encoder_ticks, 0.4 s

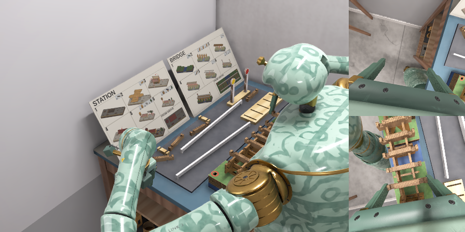R joints 130 105 -120 137 131 -100 -24, 303 -345 153, 1 34 -94, 100 -4 0, 98. L joints 73 67 -50 130 125 -126 101, 427 300 204, 20 0 -98, -1 -100 0, 110. Torso joints 271. Base. Camera -203 788 1037, 55 -59 -59, -75 -65 -5
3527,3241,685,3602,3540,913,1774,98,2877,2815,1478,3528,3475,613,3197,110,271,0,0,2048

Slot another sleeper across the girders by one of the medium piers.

3525,3241,681,3602,3533,918,1772,93,2877,2815,1478,3528,3475,612,3197,110,271,0,0,2048
